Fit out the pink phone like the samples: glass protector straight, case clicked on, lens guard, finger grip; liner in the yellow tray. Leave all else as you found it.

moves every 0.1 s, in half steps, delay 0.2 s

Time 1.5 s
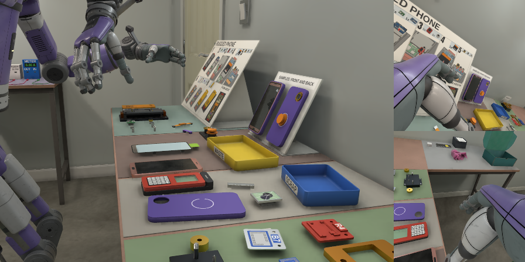C514 R457518430533593486462500408096t515488623i521606624m504606625r487607622e437431405 L475513557521528406402508481096t515512623i521394624m504394625r487393622e370524591

hold
B500499500
B500495500
B499491500
B499486500
B499481499
B499477499
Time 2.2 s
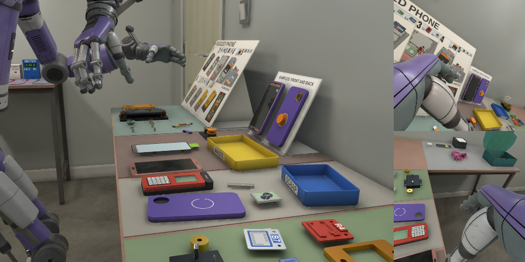C514 R458518427533593486462500408096t515488623i521606624m504606625r487607622e438431401 L475513555521528406402508481096t515512623i521394624m504394625r487393622e370524588

B498474499
B498470499
B498467499
B498464499
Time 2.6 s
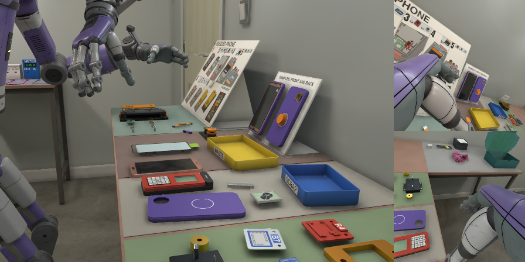C514 R460518416533593486462500408096t515488623i521606624m504606625r487607622e440431391 L478513543521528406402508481096t515512623i521394624m504394625r487393622e373524578

B497463499
B497462499
B497461499
B498462499
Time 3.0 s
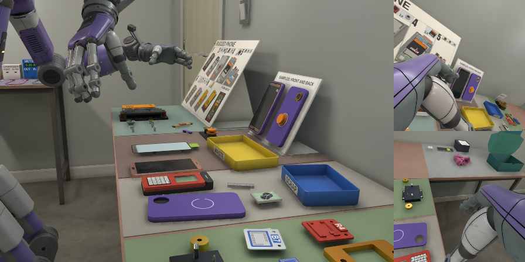C514 R463518400533593486461500408096t515488623i521606624m504606625r487607622e443431375 L481513527520528406402508481096t515512623i521394624m504394625r487393622e376524562

B498462499
B498462499
B497465499
B497467499
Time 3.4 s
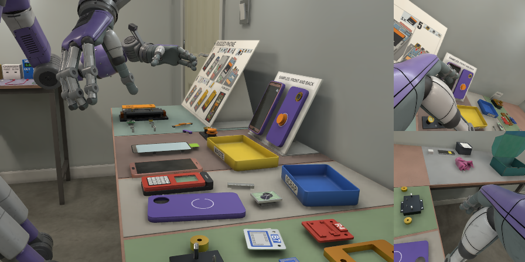C514 R466518386533593486461500408096t515488623i521606624m504606625r487607622e446431359 L484513513520528406402508482096t515512623i521394624m504394625r487393622e380524546

B498469499
B499473499
B499476499
B499481499
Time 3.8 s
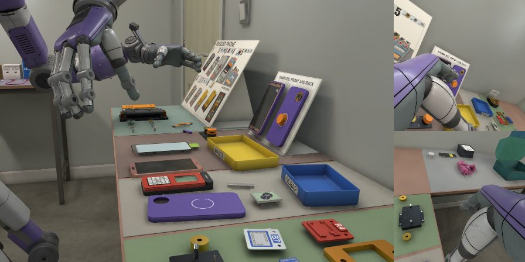C514 R468518372533593486461500408096t515488623i521606624m504606625r487607622e448431346 L487513499520528406402508482096t515512623i521394624m504394625r487393622e383524534

B499485500
B499490500
B499494500
hold
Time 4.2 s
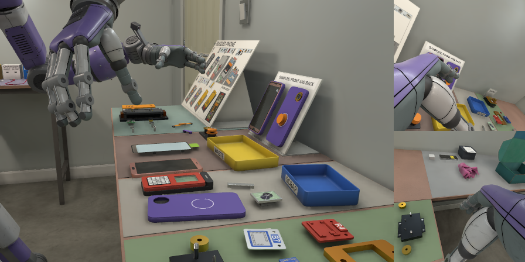C514 R470518364533593486461500408096t515488623i521606624m504606625r487607622e449431339 L489513492520528406402508482096t515512623i521394624m504394625r487393622e384524527

hold
hold
hold
hold
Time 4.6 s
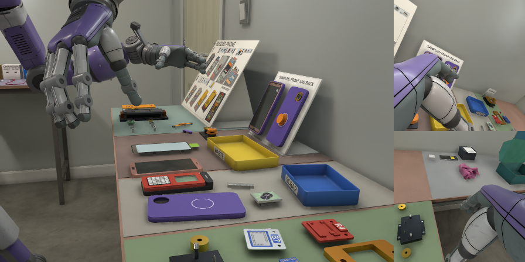C514 R470518364533593486461500408096t515488623i521606624m504606625r487607622e449431339 L489513491520528406402508482096t515512623i521394624m504394625r487393622e384524527

hold
Lr500502500
Li501500500m501500500r500520501
Li502500500m502500500r501551487
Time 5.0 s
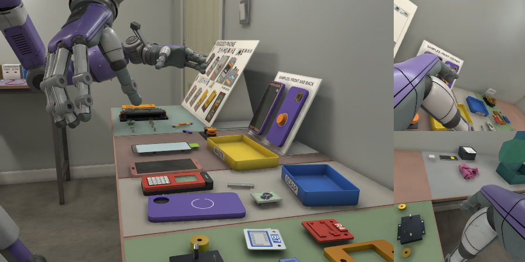C514 R470518364533593486461500408096t515488623i521606624m504606625r487607622e449431339 L489513491520528406402508482096t515512623i521394624m504394625r487395622e384524527

Li502500500r502562458
Lr502542447
Lr502515462
Lr501500484
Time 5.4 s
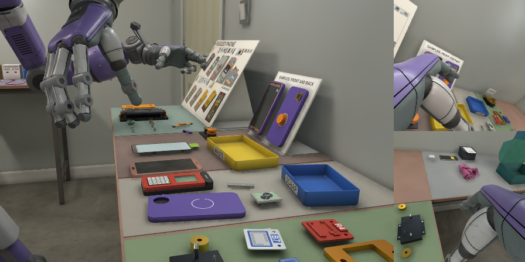C514 R470518364533593486461500408096t515488623i521606624m504606625r487607622e449431339 L489513491520528406402508482096t515512623i523395624m506394625r489459584e384524527

Lr500500494
Lr500500497
Ri499500500m500493500r500499500
Ri497500500m500467494r500480501
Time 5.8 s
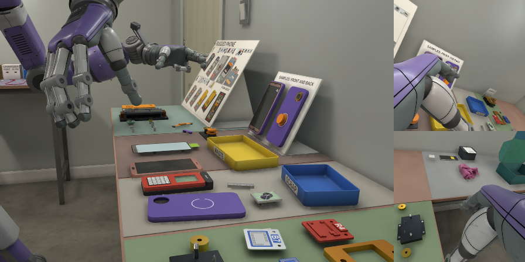C514 R470518364533593486461500408096t515488623i521606624m504606625r487607622e449431339 L489513491520528406402508482096t515512623i523394624m506394625r490460567e384524527

Ri495500500m501445473r501448487
Ri495500500m502449457r502437457
Rm502472461r502458447
Rr502486461
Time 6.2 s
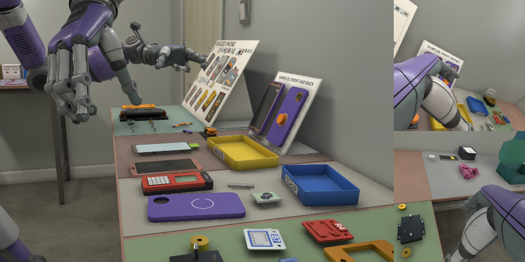C514 R470518364533593486461500408075t515488623i516605624m505552600r488554607e449431339 L489513491520528406402508482096t515512623i523394624m506394625r490460566e384524527

Rm500497492r501499486
Rm500500494r500500495
hold
hold
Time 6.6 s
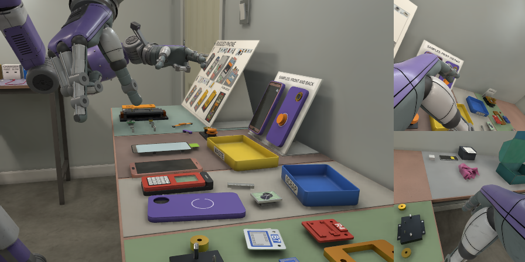C514 R470518364533593486461500408071t515488623i515605624m506543576r490540568e449431339 L489513491520528406402508482096t515512623i523394624m506394625r490460566e384524527

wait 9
R496504501503500503500
R487512506509504508500
R472524513517508514500
R458536525528510521500e482520476
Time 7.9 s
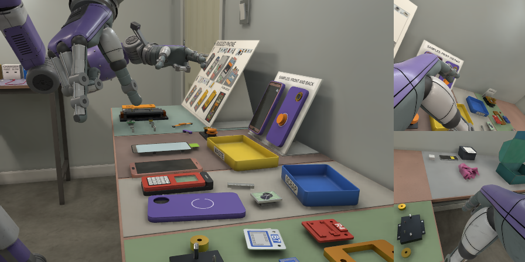C514 R469519364531594487461501408072t515488623i515605624m506544574r490540567e449432338 L489513491520528406402508482096t515512623i523394624m506394625r490460566e384524527

R442544540540512529500e477526472
R431546558552516535500e466536463
R426542580563520538500e461548457
R427534603575524537500e455558459
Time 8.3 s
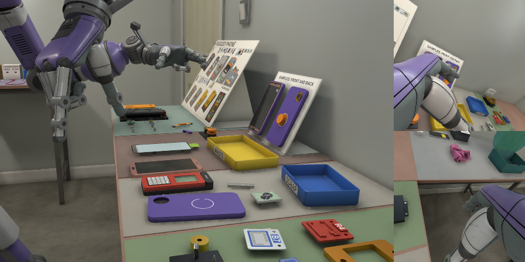C514 R457528373511599512450516415072t515488623i515605624m506544574r490540567e444437332 L489513491520528406402508482096t515512623i523394624m506394625r490460566e384524527

R435514625586530535500e447566455
R451492645597534529500e439584455
R478460654604542522500e431586461
R509440649607550515500e430596470
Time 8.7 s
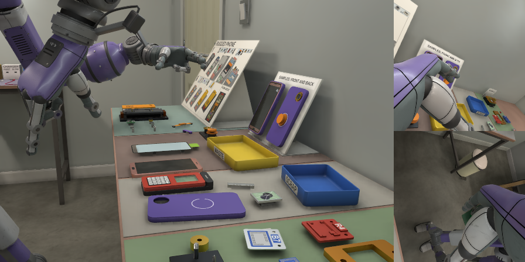C514 R443530400497576565428544446072t515488623i515605624m506544574r490540567e434450324 L489513491520528406402509482096t515512623i523394624m506394625r490460566e384524527

R548414635609562508500e422608479
R582402604602572503500e420614489
R609398568595582504500e420618501
R627414527583590506500e422618516
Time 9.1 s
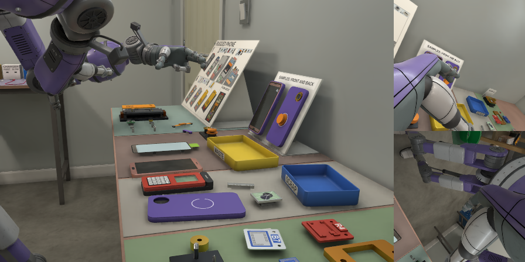C514 R448515426523522595416553508072t515488623i515605624m506544574r490540567e421470319 L489513491520528406402508482096t515512623i523394624m506394625r490460566e384524527

R634440489571594514500e422618528
R624474459556590521500e427610540
R609512443544586531500e431606552
R589546441532578541500
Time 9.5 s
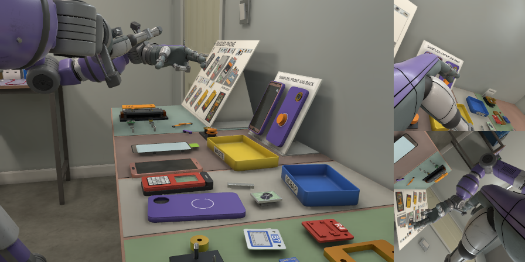C514 R476497429576479562442523578072t515488623i515605624m506544574r490540567e406492324 L489513491520528406402508482096t515512623i523394624m506394625r490460566e384524526

R562576453524566550500
R535592471519552554500e448586575
R510596494514536554500e455574577
R492594515511520554500e462562573
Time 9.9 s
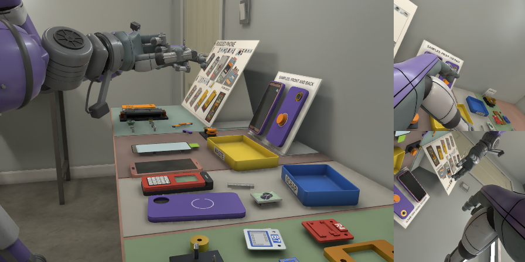C514 R494509416599499512488493599072t515488623i515605624m506544574r490540567e395511337 L489513491520528406402508482096t515512623i523394624m506394625r490460566e384524527

R479582531510510549500e471550568
R469572541509502545500e476542562
R468554545510496536500e482532554
R469540544509492529500e486524546
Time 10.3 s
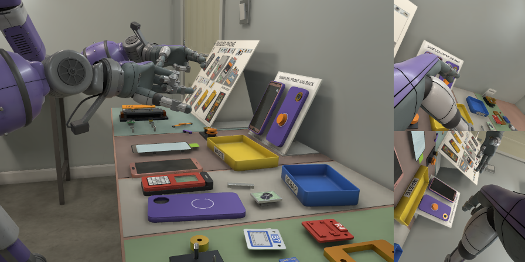C514 R492529419594535500506485599072t515488623i515605624m506544574r490540567e388522351 L489513491520528406402508482096t515512623i523394624m506394625r490460566e384524527

R474526537506492523500e491516536
R482516528504494515500e496510524
R492508515504496507500e499506511
R497504505
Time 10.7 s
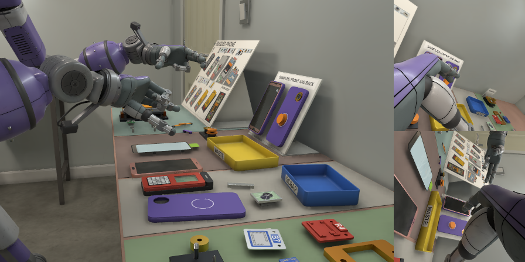C514 R485537429585553507504481598072t515488623i515605624m506544574r490540567e386526359 L489513491520528406402508482096t515512623i523394624m506394625r490460566e384524526

R500500500
hold
hold
hold
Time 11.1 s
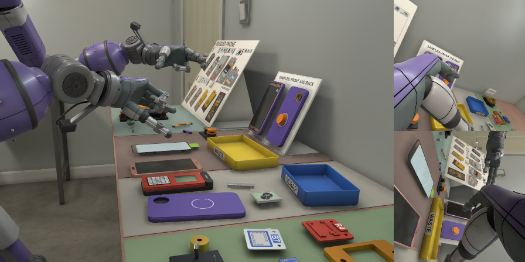C514 R484538430584554508504480598072t515488623i515605624m506544574r490540567e386526360 L489513491520528406402508482096t515512623i523394624m506394625r490460566e384524527

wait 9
R500500500500500503500t500503501i500491502 L499502498503504497500t500497501i500506501m500503500
R499500498501498504500t500508502i500486502 L499506496509508495500t500491501i500508501m500509500
R499498498504496507500t500511501i500484501 L501510494514514491500t500492501i501507501m500505500
R499498498505496509500t500512501i500488500 L499514493519520489500i501504500m500505500
R500498500506496510500t500510500i500489500 L498516488523524486500t500498500i500502500
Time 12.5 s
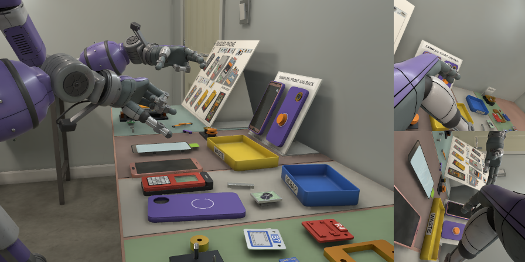C514 R484538429582556510503479598057t515495625i515592626m506544574r490540567e387526358 L489515490516533407402512488088t515505624i523402625m506400625r490460566e386523527

R499498498507494512500t500510500i500488500 L498516488523524486500t500490501i500505500m500506500r500500498
R500500497507492515500t500510500i500488500 L498518488523524486500t500498500i500501500m500501500r500500499
R500500497507492515500t500510500i500488500 L497518487524524485500t500501500i500499500m500501500r500500501
R500498497507492515500t500509500i500488500 L497516487524526485500r500500501
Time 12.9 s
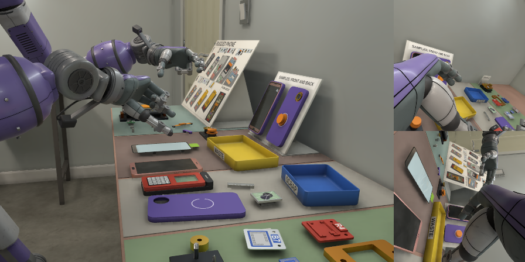C514 R484538429577562515501475597040t515507625i515579626m506544574r490540567e391524354 L488518488505545411402521505079t515499625i524406626m506404625r490460565e391521528

R497498497508492516500t500509500i500494500 L495516488525526487500
R497500497508494516500t500509500i500495500 L495518488525524487500
R500500497508494516500t500511500 L497518487524524485500
R500498497508492516500t500503499i500495499r500500499 L497516487524526485500
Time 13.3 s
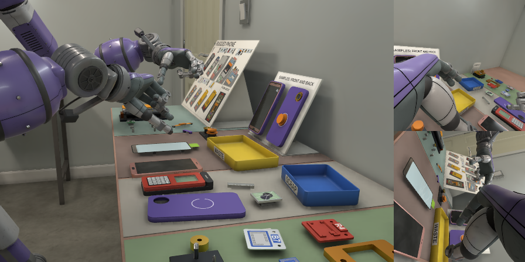C514 R483538429569569522499470595022t515518625i515567626m506544574r490540567e397521349 L487522486495560420408528527083t515502625i524404626m506404625r490460566e397519530

R499498498510492518500t501513497i502485496m500500498r500501498 L497516487524526485500
R499500498508492516500t500504500i500499500m500500501r500501500 L497518487525524487500
R499500498508492516500t500507499i500496499m500500499r500500499e524490488 L496520485525524487500
R500500497508492516500t499497501i498508502m500500501r500500501 L494518487524524485500
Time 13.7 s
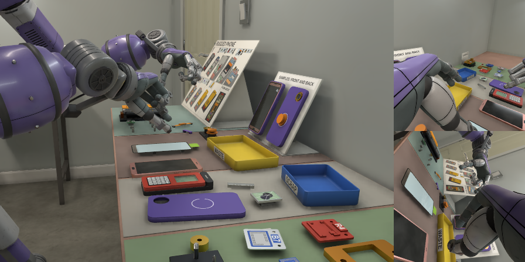C514 R483538429558575530498464593006t516529623i516557624m506544573r490540565e402518344 L486527484489574434418531549083t515502625i524404626m506404625r490460566e402516530

R500500497508492516500t499499501i499505501 L494518487524526485500
R500500497508492516500 L496516485524526485500
R499500498507492515500 L496518485523524486500
R499500498507494515500 L496518485524524485500
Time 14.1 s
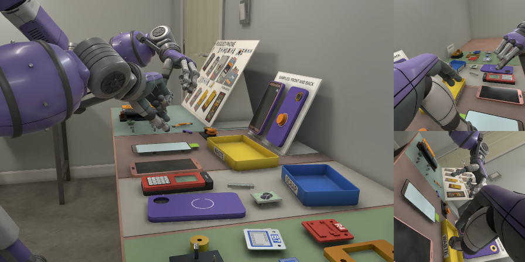C514 R482538429547580538498458591009t515529625i515563625m506544574r490540566e406516342 L485531481487586451432528568083t515502625i524404626m506404625r490460566e407514530

R499500498506494513500 L494518487524524485500
R500500497506494513500 L494518487524526485500
R502500499505494512500 L496518485523524486500
R500500500505496509500 L494518484523524486500
